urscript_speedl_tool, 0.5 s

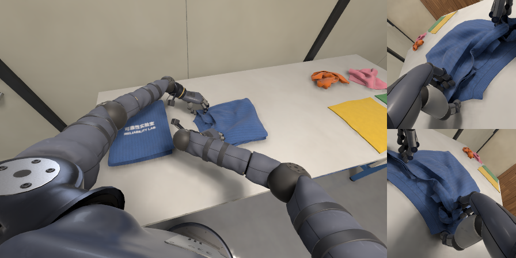R 76 597 381, 16 98 12, 81 -20 55, 46, tips 15 20 124, 21 79 125, 4 84 125, -13 82 122, -27 84 109. L 29 598 577, 23 97 0, -97 23 1, 33, tips 16 -27 123, 21 -73 125, 4 -77 124, -13 -75 122, -28 -76 109. Base. Head 25 52. Camera 1417, 0 79 62, 100 0 0

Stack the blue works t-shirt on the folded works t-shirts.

speedl(in_tool([0.000, 0.005, 0.000, -0.06, 0.00, 0.00]), a=5) # right
rq_move(109) # right
set_thumb([-0.003, -0.038, 0.004]) # right
set_index([0.000, 0.007, 0.001]) # right
set_middle([0.000, -0.005, 0.001]) # right
set_ring([0.000, -0.002, 0.000]) # right
set_little([0.000, -0.004, 0.000]) # right
speedl(in_tool([-0.001, -0.005, 0.001, 0.06, 0.00, 0.00]), a=5) # left
rq_move(150) # left
set_thumb([-0.002, 0.016, 0.004]) # left
set_index([0.002, -0.008, 0.000]) # left
set_middle([0.000, 0.000, 0.002]) # left
set_ring([0.000, 0.004, 0.000]) # left
set_little([0.000, 0.004, 0.000]) # left
set_base([0.000, 0.000, 0.000])
set_head([0.00, 0.00])
